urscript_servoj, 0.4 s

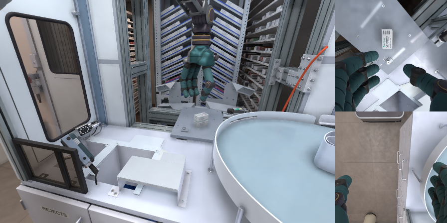R joints -21 41 16 88 -29 67 -40, 640 126 300, -1 0 -100, 0 100 0, 202, tips 0 -119 232, 37 116 235, 0 116 235, -37 116 235. L joints 62 28 -5 69 -7 64 71, 335 941 229, 0 2 -100, 70 -71 -1, 61, tips 0 46 232, 37 -43 235, 0 -44 234, -37 -44 235. Torso joints 67. Camera 382 153 449, -23 89 -38, 97 25 0
servoj([-0.3648, 0.7186, 0.2818, 1.5392, -0.5139, 1.1703, -0.7037]) # right
rq_move(0) # right
set_thumb([0.000, -0.119, 0.232]) # right
set_index([0.037, 0.116, 0.235]) # right
set_middle([0.000, 0.116, 0.235]) # right
set_ring([-0.037, 0.116, 0.235]) # right
servoj([1.0805, 0.4869, -0.0809, 1.2017, -0.1192, 1.1169, 1.2401]) # left
rq_move(177) # left
set_thumb([0.000, 0.046, 0.232]) # left
set_index([0.037, -0.043, 0.235]) # left
set_middle([0.000, -0.044, 0.234]) # left
set_ring([-0.037, -0.044, 0.235]) # left
set_torso([0.067])

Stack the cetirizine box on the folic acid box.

servoj([-0.3661, 0.7181, 0.2815, 1.5406, -0.5156, 1.1667, -0.7020]) # right
servoj([1.0711, 0.3999, -0.0897, 1.3169, -0.1212, 1.1102, 1.2417]) # left
set_thumb([0.000, 0.046, 0.231]) # left
set_index([0.037, -0.044, 0.234]) # left
set_middle([0.000, -0.043, 0.234]) # left
set_ring([-0.037, -0.044, 0.234]) # left
